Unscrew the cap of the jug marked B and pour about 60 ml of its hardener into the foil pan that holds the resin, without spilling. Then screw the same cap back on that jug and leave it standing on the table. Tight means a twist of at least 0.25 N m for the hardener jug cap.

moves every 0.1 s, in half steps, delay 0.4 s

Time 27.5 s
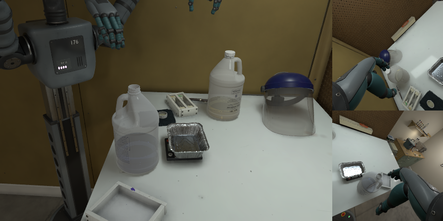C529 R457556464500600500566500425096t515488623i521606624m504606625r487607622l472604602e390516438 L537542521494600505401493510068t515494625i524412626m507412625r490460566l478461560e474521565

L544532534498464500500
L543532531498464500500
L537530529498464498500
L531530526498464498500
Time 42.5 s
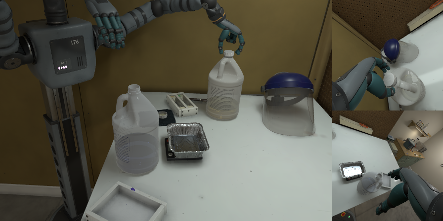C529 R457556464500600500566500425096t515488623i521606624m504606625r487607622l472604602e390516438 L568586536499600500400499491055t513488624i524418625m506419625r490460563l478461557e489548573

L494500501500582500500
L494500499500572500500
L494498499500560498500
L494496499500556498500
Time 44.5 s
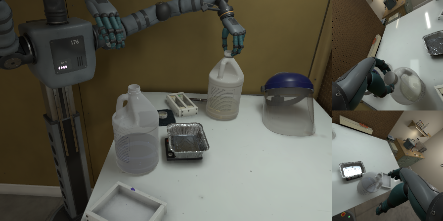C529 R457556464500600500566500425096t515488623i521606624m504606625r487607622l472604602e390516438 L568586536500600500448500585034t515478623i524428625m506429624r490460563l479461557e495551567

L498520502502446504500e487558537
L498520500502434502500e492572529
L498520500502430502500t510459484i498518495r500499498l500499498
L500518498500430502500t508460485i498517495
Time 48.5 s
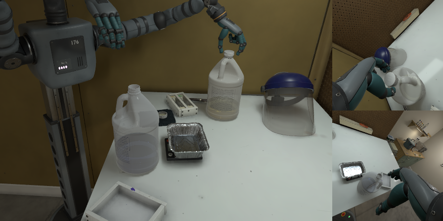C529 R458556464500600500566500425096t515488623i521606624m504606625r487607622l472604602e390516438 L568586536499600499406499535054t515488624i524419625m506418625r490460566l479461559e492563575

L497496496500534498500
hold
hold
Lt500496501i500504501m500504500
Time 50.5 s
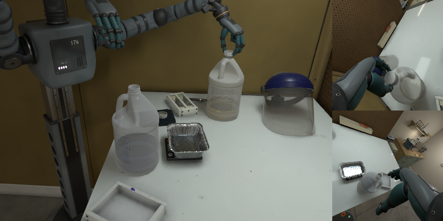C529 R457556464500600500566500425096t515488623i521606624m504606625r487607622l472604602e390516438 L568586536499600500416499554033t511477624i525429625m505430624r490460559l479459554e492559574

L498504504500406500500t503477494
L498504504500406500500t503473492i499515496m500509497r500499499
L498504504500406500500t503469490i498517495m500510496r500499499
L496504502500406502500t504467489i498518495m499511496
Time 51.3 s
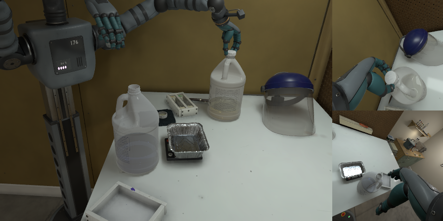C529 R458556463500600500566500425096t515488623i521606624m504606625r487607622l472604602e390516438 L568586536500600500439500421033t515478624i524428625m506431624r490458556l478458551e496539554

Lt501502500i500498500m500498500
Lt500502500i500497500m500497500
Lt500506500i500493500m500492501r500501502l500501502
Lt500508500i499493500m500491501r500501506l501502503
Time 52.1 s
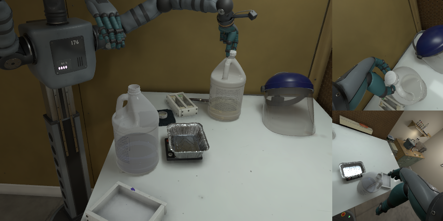C529 R458556464500600500566500425096t515488623i521606624m504606625r487607622l472604602e390516438 L568586536500600500455500411046t515485624i524422625m506425625r490459557l478459552e497539548

L496498502500514500500
L496498502500550500500r500500502
L496498503500580500500r500500502l500500502e476514582
L496496503500590500500
L496496502500592500500r500500502
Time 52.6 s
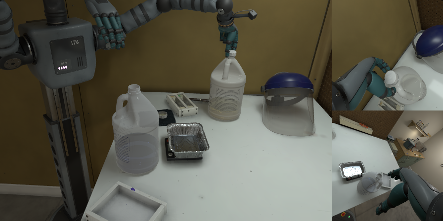C529 R457556464500600500566500425096t515488623i521606624m504606625r487607622l472604602e390516438 L568586536500600499454499411054t515488624i523419625m506419625r490460563l478460557e497539550

L496498500500592500500l501500501
L496498500500592500500
L496498500500592500500
L494498499500592498500
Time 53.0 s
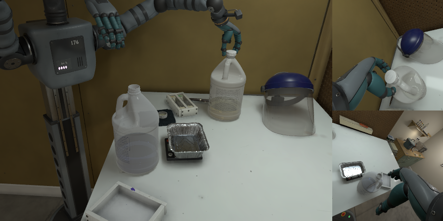C529 R457556464500600500566500425096t515488623i521606624m504606625r487607622l472604602e390516438 L568586536499600500412499453054t515488624i523419625m506419625r490460565l478461559e492546568

L494498501500592498500
L494498503502578500500
L496496502500542498500
L494496499500512498500
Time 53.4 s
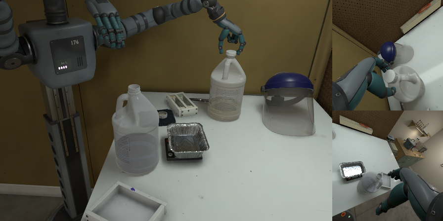C529 R457556464500600500566500425096t515488623i521606624m504606625r487607622l472604602e390516438 L568586536499600500402499522054t515488624i523419625m506419625r491460566l479461559e492561575

hold
hold
hold
hold
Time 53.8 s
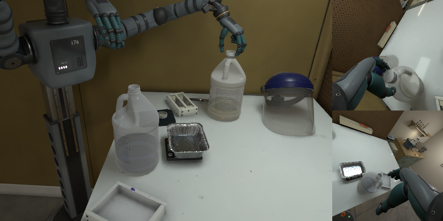C529 R457556464500600500566500425096t515488623i521606624m504606625r487607622l472604602e390516438 L568586536499600500421499562054t515488624i523419625m506419625r491460566l479461559e492557574

L496502502
hold
hold
L494500501500524500500
L494500501500548500500
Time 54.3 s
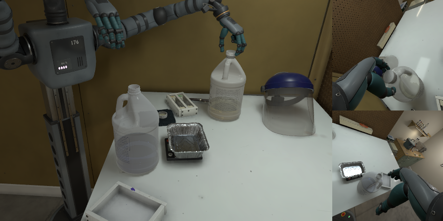C529 R457556464500600500566500425096t515488623i521606624m504606625r487607622l472604602e390516438 L568586536499600500422499562054t515488624i523419625m506419625r491460566l479461559e492557574

L494496499500554500500
L494496497498540500500
L494498497498518498500
hold
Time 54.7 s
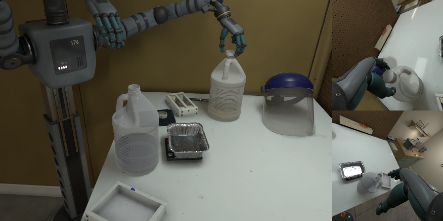C529 R457556464500600500566500425096t515488623i521606624m504606625r487607622l472604602e390516438 L568586536499600501430499571054t515488624i523418625m506419625r491460566l479461559e492556573

Lt500499500
Lt500494500i500506500m500506500
Lt500488500i500512500m500512500
Lt500488500i500512500m500512500
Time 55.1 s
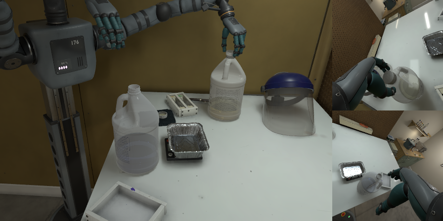C529 R457556463500600500566500425096t515488623i521606624m504606625r487607622l472604602e390516438 L568586536500600500449500586054t515488624i523418625m506419625r491460566l479461559e495552566

Lt500497499i500501499m500501499
Lt501486496i499504498m500504497r500500498l500500498
Lt503471491i499512497m500511495r500500497
L492498501t503465487i498518496m499517494l500500497
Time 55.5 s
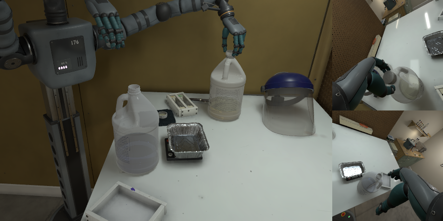C529 R457556463500600500566500425096t515488623i521606624m504606625r487607622l472604602e390516438 L569586536500600500448500586038t515479625i524426626m506426626r491460566l479461559e495551566

Lt503468488i498519496m499518494r500500497
L492498503502482500500t503465486i498524494m499523493r500500497l501500498
L492498503502454500500l501499498
L492500503500438500500r499500497l500499498e487544539
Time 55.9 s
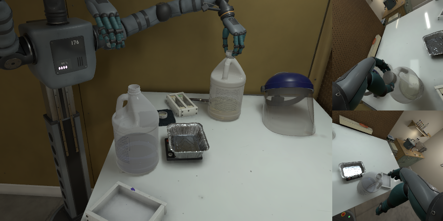C529 R457556464500600500566500425096t515488623i521606624m504606625r487607622l472604602e390516438 L569586536500600500448500586035t516475623i524425625m506424624r491460564l479461558e495552566

L492500501500428500500t504464485i497521494m500521493l500500498e495552526
L494500499500418500500t505465486i497518495m501519493r500500497l500500498
L496500498500410500500t504468488i497517496m501518494r500499497l500499498
L494500499500406500500t505469489i498516496l500499498
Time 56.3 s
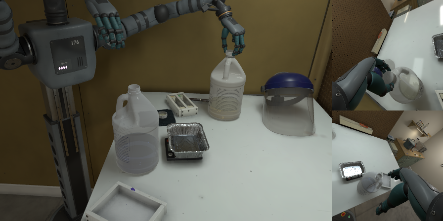C529 R457556464500600500566500425096t515488623i521606624m504606625r487607622l472604602e390516438 L568586536499600501426499567033t514476624i525428625m505426625r491460561l479460555e492557573

L494500501500406500500m499517494
L494502501502408500500t506470490r500499499l500499499
L494502499502408500500t505471490i497515496m499517495l500499499
L494502499500408500500m499516495r500498499
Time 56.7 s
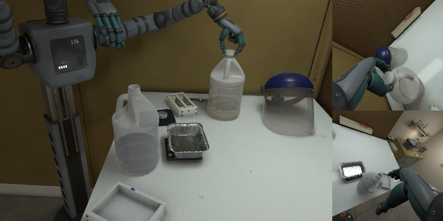C529 R457556464500600500566500425096t515488623i521606624m504606625r487607622l472604602e390515437 L568586536499600500400499507034t513476624i524428625m507426625r490459557l479459552e492560575

L494504499498406500500t505471490
L496504500498408500500t504473491i498515496m499515495
L494504497500436500500t501488497i499507499m500507498
L493504495500472502500t499500500i501500500m501500500r500501500
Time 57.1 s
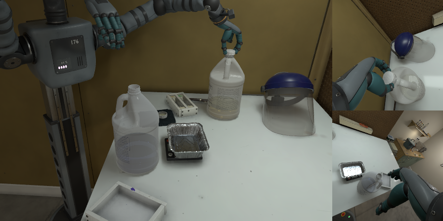C529 R457556463500600500566500425096t515488623i521606624m504606625r487607622l472604602e390515437 L568586536500600501414500448034t514476624i524428625m506426625r490458556l478458551e492546567

L494504497498494502500t500502500i500499500m501499500
L494504499t500502500i500499500m500499500
Lt500503500i499499500m500499500
Lt500504500i500497500m500497500
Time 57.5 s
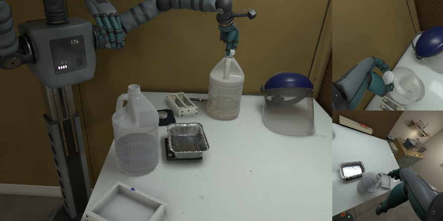C529 R457556463500600500566500425096t515488623i521606624m504606625r487607622l472604602e390515438 L568586536501600501454501411035t515476624i524426625m506425625r490457556l478458551e497538549

Lt500510501i500492500m500492500r500501502l500502504
Li500491500m500492500r500501506l500501503
Li499494500m500495500l501502506
Li499501500m500501500l500500503
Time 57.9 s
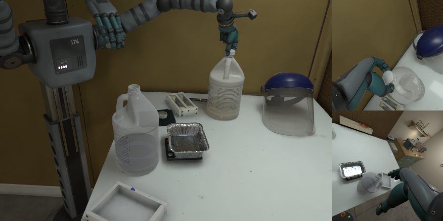C529 R457556464500600500566500425096t515488623i521606624m504606625r487607622l472604602e390515438 L568586536500600500455500411041t514479624i524423625m506422625r490458556l478458551e497539548

L496498503500528500500t501501500m500504500r500500502l500500503
L496496503500566500500i500503500r500500502l500500502
L496496503500586500500
L496498502498592500500r500500502
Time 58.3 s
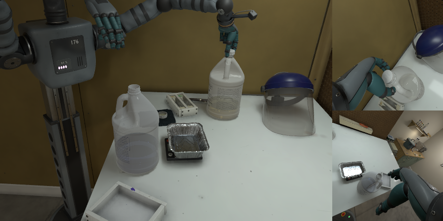C529 R457556463500600500566500425096t515488623i521606624m504606625r487607622l472604602e390515438 L568587536500600500455500411057t514488625i523415625m507415625r490459562l479460556e497539548

L496498500500592500500r500500502l500500501e481558570
L496498500500592500500
L496496500500592500500r500500502l500501501
L496498500500592500500l501501501
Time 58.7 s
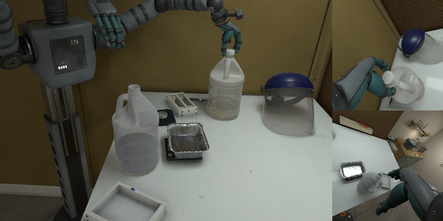C529 R457556464500600500566500425096t515488623i521606624m504606625r487607622l472604602e390515438 L568586536499600499413499452055t515488625i523418625m507418625r490459564l478460558e493545566

L494498501500590500500
L494498503500590498500
L494498503502580498500
L496496502500564498500
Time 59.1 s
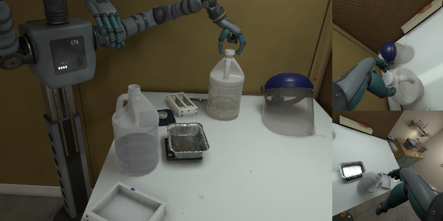C529 R457556464500600500566500425096t515488623i521606624m504606625r487607622l472604602e390516438 L568586536499600499401499512055t515488625i523418625m507418625r490459566l478461559e491557574

L494496499500556498500
L494496497500548498500
L494496497498528500500
hold
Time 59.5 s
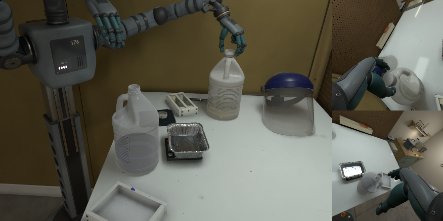C529 R457556464500600500566500425096t515488623i521606624m504606625r487607622l472604602e390516438 L568586536499600500430499572055t515488625i523418625m507418625r491459566l479461560e493555572

hold
Lt500496500i500504500m500504500
Lt500491500i500509500m500510500
Lt500488500i500512500m500512500
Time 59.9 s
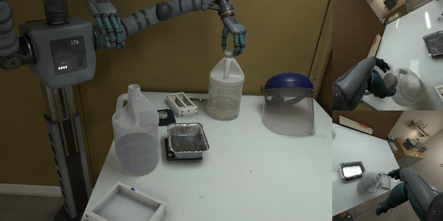C529 R458556463500600500566500425096t515488623i521606624m504606625r487607622l472604602e390516438 L568585536499600500448500586055t515488625i523418625m507418625r491459566l479461560e495551566

Lt500492500i500508500m500507500
Lt500490498i500502499m500501499r500500498l500500499
Lt502476493i499506498m499507496r500500497l500500497
Lt504462486i498514495m499515493
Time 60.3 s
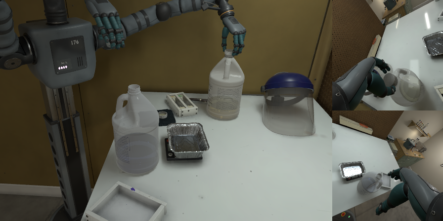C529 R457556464500600500566500425096t515488623i521606624m504606625r487607622l472604602e390516438 L568585536499600500448500586042t515483625i523426626m507427625r490459566l479461560e495551566

Li498515496m499517493r499500497l501500497
L494500499500492500500t503462485i498521494m499523492r499500497l501499497
L494500501502466500500
L496500503502444500500t502467488i499518495m500520493r500500497l500500498e481538542
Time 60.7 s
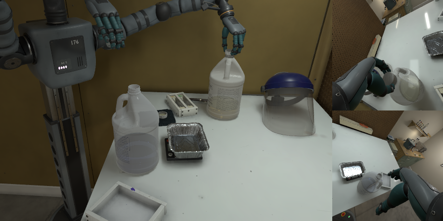C529 R457556464500600500566500425096t515488623i521606624m504606625r487607622l472604602e390516438 L568586536499600500448500585034t516477624i523429625m506427625r491460564l479461557e495551566

L496500503500432498500t501470490i499514496m501517494r500499497l500500498
L494500501500420500500t502469489i498515496l500500498
L494498501500412500500r500499497l500499498
L494498501502408500500t503470490i498514496l500499498
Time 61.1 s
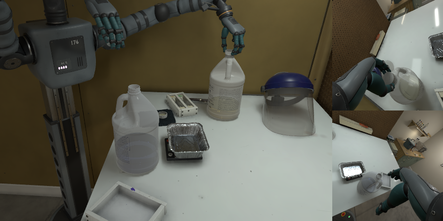C529 R457556463500600500566500425096t515488623i521606624m504606625r487607622l472604602e390516438 L568586536499600501434499575033t516478624i523430625m505428625r490460561l479460555e494553569

L492498501502406500500t503471491i499513497m499517495r500499498
L492498501500406500500
L494500501498408500500t503473492m499516495r500499499l500499499
L496500500500408500500t503474492i498512497r500499499
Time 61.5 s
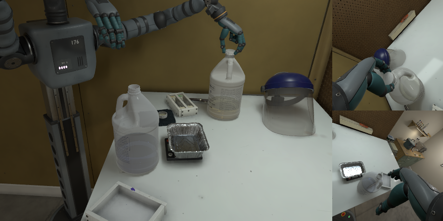C529 R458556464500600500566500425096t515488623i521606624m504606625r487607622l472604602e390516438 L569586536499600500403500524034t514478624i523430625m507428625r490459558l478460552e492562575

L496500500500406500500t504475493
L494500497500408500500
L495500495498422500500t504473492i498513497m499517494
L495500495498458500500t503471491i498514496
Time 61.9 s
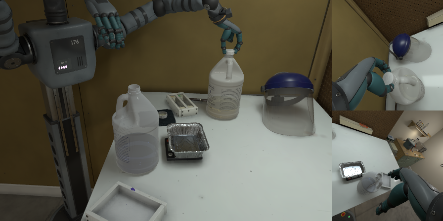C529 R457556464500600500566500425096t515488623i521606624m504606625r487607622l472604602e390516438 L568585537500600500416500446034t514478624i524430625m507427625r490458556l478458551e493543564

Lt503470490i498515496m499518494
Lt503469490
Lt503468489i498516495m500519493
hold
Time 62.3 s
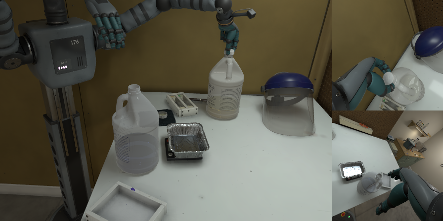C529 R457556463500600500566500425096t515488623i521606624m504606625r487607622l472604602e390516438 L568585536500600501455501411034t516478624i523430625m506428625r490457556l478458551e497538548

L494494497
L494490499
L496486500
L496484500
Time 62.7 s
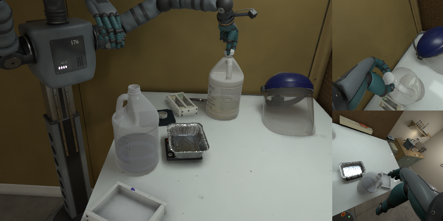C529 R457556464500600500566500425096t515488623i521606624m504606625r487607622l472604602e390516438 L568585536500600500455501411034t516478624i523430625m506428625r490457556l478458551e497538547

L494486499
L496488502t501473492i499512497m500515495
Lt500478494i499510498m500512496
hold
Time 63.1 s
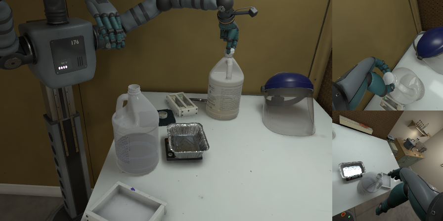C529 R458556464500600500566500425096t515488623i521606624m504606625r487607622l472604602e390516438 L568583536500600500455500411034t516478624i523430625m506428625r490457556l478458551e497538547

hold
hold
L494480501
L494458501
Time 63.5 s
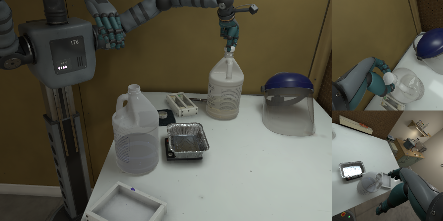C529 R457556464500600500566500425096t515488623i521606624m504606625r487607622l472604602e390516438 L568582536500600500455500411034t516478624i523430625m506428625r490457556l478458551e497537547

L494446499t501476494m500513496
L494448499
L494470499
L496490500
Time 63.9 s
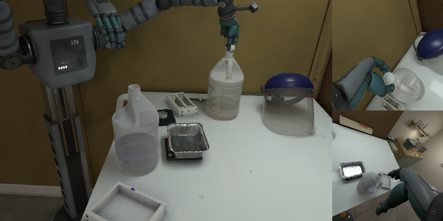C529 R457556464500600500566500425096t515488623i521606624m504606625r487607622l472604602e390516438 L568577536500600500455500411034t515479624i523430625m506428625r490457556l478458551e496536546

hold
hold
hold
hold
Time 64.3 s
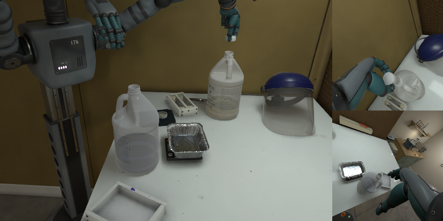C529 R457556464500600500566500425096t515488623i521606624m504606625r487607622l472604602e390516438 L568570536500600500455500411034t515479624i523430625m507428625r490457556l478458551e496534542

hold
L496498502
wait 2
L494498499
hold
L482494496496506500500
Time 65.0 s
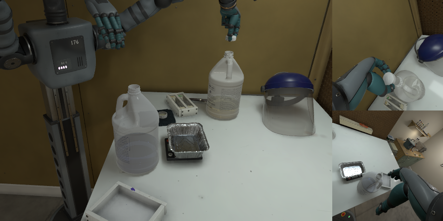C529 R457556464500600500566500425096t515488623i521606624m504606625r487607622l472604602e390516438 L568570536500600500455500411034t515479624i523430625m507428625r490457556l478458551e496534542

L461488491490520499500
L445488485486530498500
L442492481486532496500t501475493i499511497m499514496
L444500477487532494500t501471491i499513496m499515494e478512566
L449508472489534495500t502468490i499514496m499517494
L452514466491534495500t502466488i498515495m500518493
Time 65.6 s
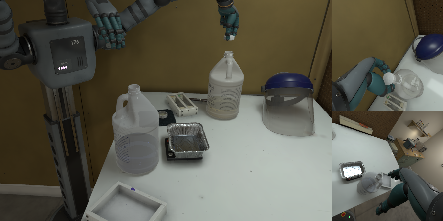C529 R458556463500600500566500425096t515488623i521606624m504606625r487607622l472604602e390516438 L565569534500600496449497414034t515479624i523430625m507428625r490457556l478458551e493533549

L454522464491534493500i498515496
L458530465493534491500t503466488
L462538461495532489500
L467546456497532488500t503467489i498514496
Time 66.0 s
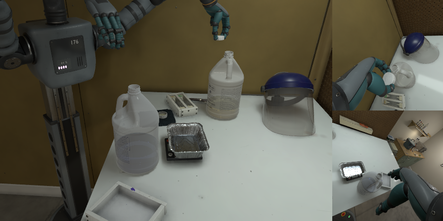C529 R457556464500600500566500425096t515488623i521606624m504606625r487607622l472604602e390516438 L552570528502599485426492433034t515479624i524431625m506428625r490457556l478458551e487538568

L474556452499534488500t503469490m499517494
L480564451501534488500t503471491i498513497m499516495
L486574448502532486500t503472492i498512497m499515495
L492576451504530486500t503473492i499511497e511542495
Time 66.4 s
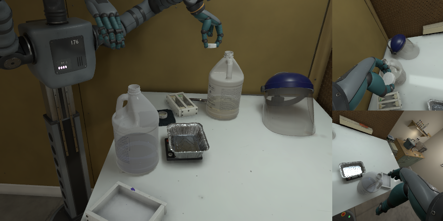C529 R457556464500600500566500425096t515488623i521606624m504606625r487607622l472604602e390516438 L544577519506598480411496454034t514478624i524431625m507428625r490457556l478458551e489550575

L499572456507526489500t503475493m499514495e503486494
L505568460509522491500i499511497e504452486
L513570461509522493500t502476493e510438467
L519572460509524493500t501474492e516434450
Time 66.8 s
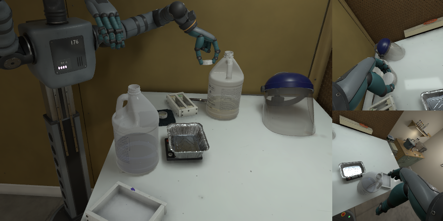C529 R457556464500600500566500425096t515488623i521606624m504606625r487607622l472604602e390516438 L541590509510597479403504476034t515478624i524431625m507428625r490457556l478458551e492563575

L525578461511524493500t501473492i498512497m500515495e526452435
L533582462513524495500t502470491i498513496m500516494e533478425
L543584463512526499500t502470490i498514496m499517494e534496420
L550580468512526503500
